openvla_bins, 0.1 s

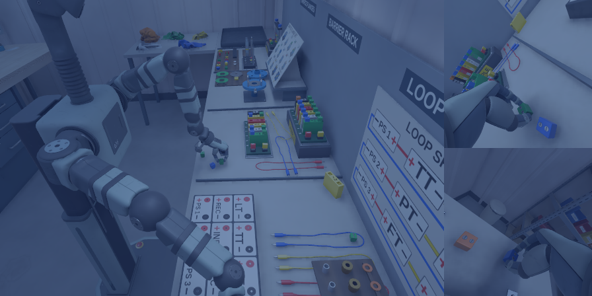R 18 533 573, 7 81 58, -33 57 -75, 7, tips 13 25 104, 13 52 105, 5 37 60, -8 34 54. L 0 54 1224, 7 81 59, -99 12 -5, 8, tips 12 -23 104, 13 -50 105, 5 -37 60, -8 -34 53. Base. Camera 796, -7 -80 -59

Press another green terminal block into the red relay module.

127 117 122 128 127 128 0 128 129 128 128 128 128 128 128 128 128 128 128 128 119 121 128 129 129 0 128 128 128 128 128 128 128 128 127 128 128 128 128 128 128
